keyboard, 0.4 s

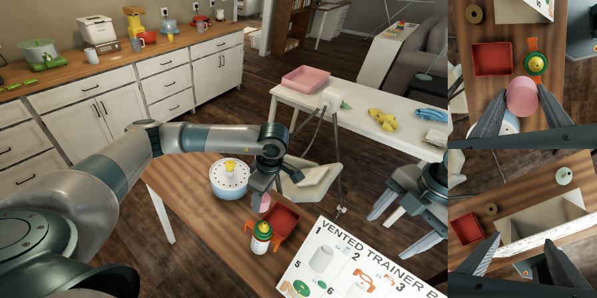R 380 480 233, 0 100 0, 29 0 -96, 82. L 118 592 395, 0 100 1, -59 1 -80, 56. Base. Camera 807, 0 68 74, 100 0 0

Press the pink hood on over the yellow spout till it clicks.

L> a5 f2 s19 x4
